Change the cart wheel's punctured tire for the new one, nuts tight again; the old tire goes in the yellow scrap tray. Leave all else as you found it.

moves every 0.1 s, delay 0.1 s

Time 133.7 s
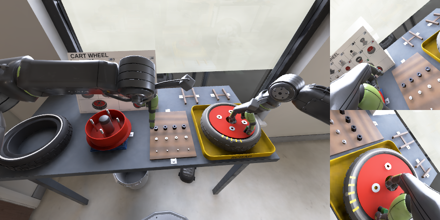C545 R579609336513595470459533585048t515516624i524582625m506577625r490542556l478542551e626557268 L487581330500600500506500400071t515512623i516395624m506456574r490460566l479461560e410535302 E496545

R499474500 L458493493
R499468500 L457493493
R496465500 L456493493
R491467499501499500500t502509499r500501500 L456493493
R482473498501496500500 L456492493
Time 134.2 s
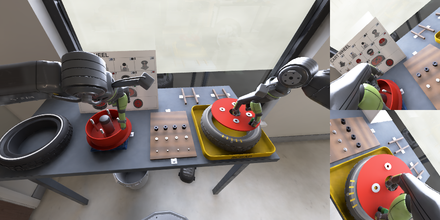C545 R578596336513595470459532585048t514516624i524582625m506577625r490542556l478542551e626555270 L465578328500600500507500400071t515512623i516395624m506456574r490460566l479461560e390537288 E496545

R473481498501494500500 L455492493
R466490498500493500500e490496521 L456493493
R460495498500492500500 L456493493
R454497497501491500500 L455493493
R448498497501490501500 L456492493
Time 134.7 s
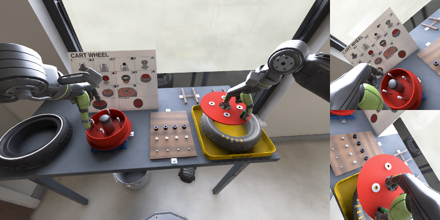C545 R563588336517595472450533580048t515516624i524582625m506577625r490543556l478542551e621553280 L441573325500600500506500400071t515512623i516395624m506456574r490460566l479461560e374541268 E496545

R447498497501490501500 L456493493
R447498497501489501500 L456493493
R447498497501489501500 L457493493500501500500
R447498497501489501500e464497531 L457493493
R448498497501490500500e464495528 L458493493
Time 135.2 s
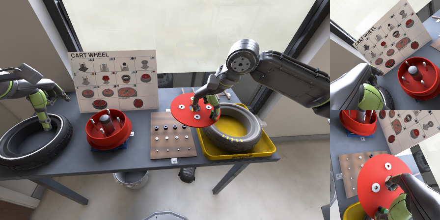C545 R535588335522595476435532569048t515516624i524582625m506577625r490543556l478542551e606554298 L417570322500600500506500400071t515512623i516395624m506456574r490460566l479461560e366546246 E496545

R447498497501490501500 L459492493
R447498496501489501500 L463493494
R448498496501489501500 L470494495
R449498497501489501500 L479496496
R449498497501489501500 L486497497
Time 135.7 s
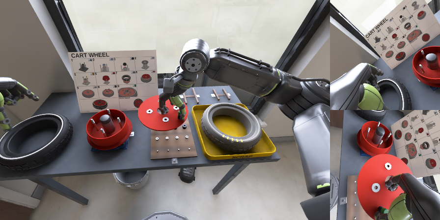C545 R503588334527595482421532552048t515516624i524582625m506577625r490543556l478542551e578552314 L395567319500600500506500400071t515512623i516395624m506456574r490460566l479461560e365549231 E496545

R449498497501490501500 L493497497
R448498497501489501500e450495508
R448497497501489501500e452494504
R448497497501490502500e449496501
R453498497501491502500e453496498
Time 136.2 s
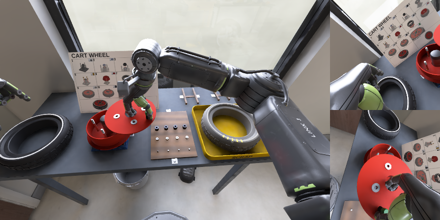C545 R474588333530595488412533535048t515516624i524582625m506577625r490543556l478542551e551550318 L392567319500600500506500400071t515512623i516395624m506456574r490460566l479461560e365550230 E496545

R459498497501491501500t502509499e460490495
R470497498501493501500e468486495
R481498498501496501500e481487495 L502499499
R491497499
hold
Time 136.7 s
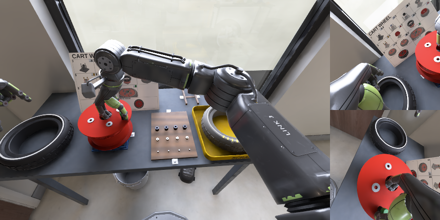C545 R456588333531595492408532524048t516516624i524582625m506577625r490543556l478542551e536545316 L392567319500600500506500400071t515512623i516395624m506456574r490460566l479461560e365550230 E496545

hold
hold
hold
hold
R502499499 L502499499
R503499499 L503498499
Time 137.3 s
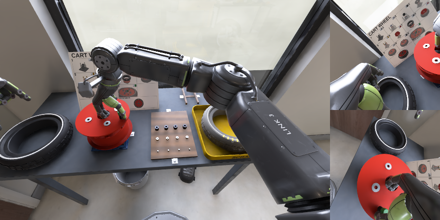C545 R456588333531595492408532524048t516516624i524582625m506577625r490543556l478542551e536545316 L392566319500600500506500400071t515512623i516395624m506456574r490460566l479461560e365550230 E496545

R503498499500500501500 L503498499
hold
hold
hold
B500504500
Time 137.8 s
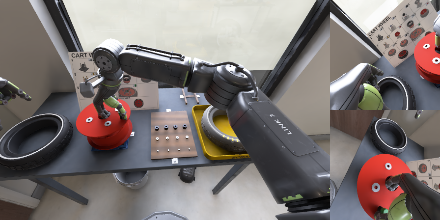C545 R456588333531595492408532524048t516516624i524582625m506577625r490543556l478542551e537545316 L393566319500600500506500400071t515512623i516395624m506456574r490460566l479461560e365550231 E496545

B500511500
B500520500
B500528500
B501536500
B501542499
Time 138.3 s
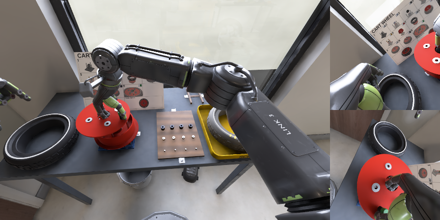C545 R456588333531595492408532524048t516516624i524582625m506577625r490543556l478542551e537545316 L392566319500600500506500400071t515512623i516395624m506456574r490460566l479461560e366550230 E496545

B501547499
B500551500
B500554500
B501555500
B501555500
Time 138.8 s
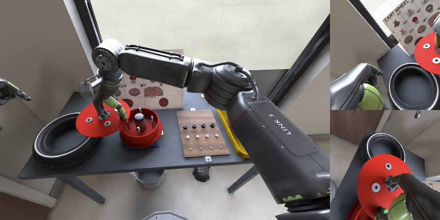C545 R456588333531595492408532524048t516516624i524582625m506577625r490543556l478542551e539545316 L392566319500600500506500400071t515512623i516395624m506456574r490460566l479461560e368550231 E496545

B501555499
B501552499
B501548500
B500544500
B500537499
